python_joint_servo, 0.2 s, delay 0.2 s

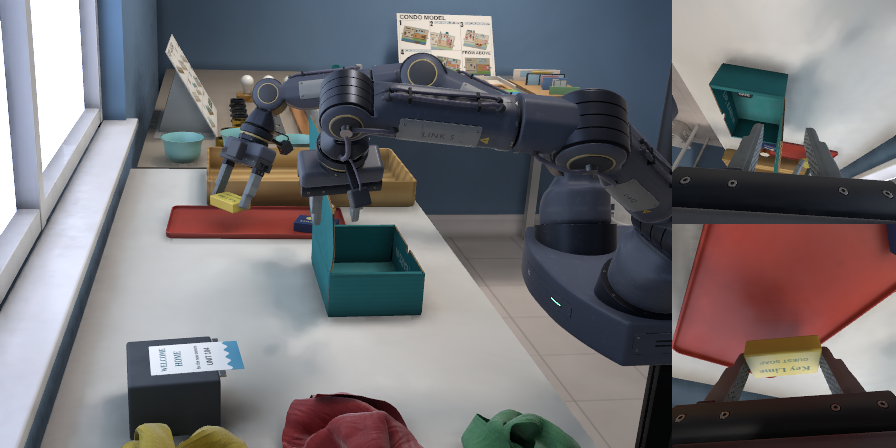R joints 16 63 7 33 -3 63 -54, 739 -313 65, 37 30 -88, -62 79 1, 75. L joints 21 50 41 45 -16 94 -79, 605 207 206, -5 -56 -82, 100 2 -8, 45. Torso joints 424. Base. Camera 792 1366 596, -15 -93 -33, -99 15 4
right.servo_j([0.271, 1.098, 0.126, 0.569, -0.057, 1.103, -0.950])
right.gripper.move(0.075)
left.servo_j([0.359, 0.880, 0.710, 0.777, -0.274, 1.636, -1.384])
left.gripper.move(0.045)
torso.move(0.424)
base.move(0.000, 0.000, 0.000)

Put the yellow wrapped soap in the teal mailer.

right.servo_j([0.267, 1.049, 0.119, 0.666, -0.059, 1.041, -0.925])
right.gripper.move(0.071)
left.servo_j([0.360, 0.879, 0.710, 0.779, -0.273, 1.635, -1.384])
